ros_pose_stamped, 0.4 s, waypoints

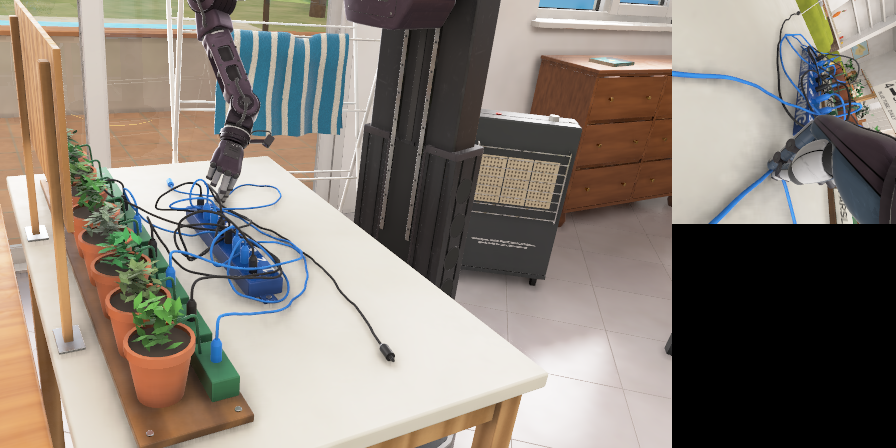R 289 -217 14, 28 -20 -94, 60 80 0, 0, tips 11 35 105, 21 38 104, 7 42 106, -8 36 47, -18 35 43. Base. Camera 1079 813 536, -69 -61 -40, -69 72 9
pose: {position: {x: 0.2892, y: -0.2174, z: 0.0138}, orientation: {x: 0.312, y: 0.934, z: -0.054, w: 0.166}}
gripper: {position: 0.0000}
thumb: {thumb_x: 0.0111, thumb_y: 0.0347, thumb_z: 0.1054}
index: {index_x: 0.0211, index_y: 0.0380, index_z: 0.1042}
middle: {middle_x: 0.0071, middle_y: 0.0416, middle_z: 0.1061}
ring: {ring_x: -0.0082, ring_y: 0.0356, ring_z: 0.0469}
little: {little_x: -0.0183, little_y: 0.0351, little_z: 0.0429}
base: {forward: 0.0000, left: 0.0000, turn_left: 0.000}

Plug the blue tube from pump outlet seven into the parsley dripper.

pose: {position: {x: 0.2882, y: -0.2153, z: 0.0130}, orientation: {x: 0.311, y: 0.934, z: -0.054, w: 0.166}}
thumb: {thumb_x: 0.0149, thumb_y: 0.0571, thumb_z: 0.0963}
index: {index_x: 0.0171, index_y: 0.0310, index_z: 0.1012}
middle: {middle_x: 0.0039, middle_y: 0.0316, middle_z: 0.1004}
ring: {ring_x: -0.0082, ring_y: 0.0355, ring_z: 0.0468}
little: {little_x: -0.0177, little_y: 0.0344, little_z: 0.0428}
base: {forward: -0.0003, left: 0.0001, turn_left: 0.000}
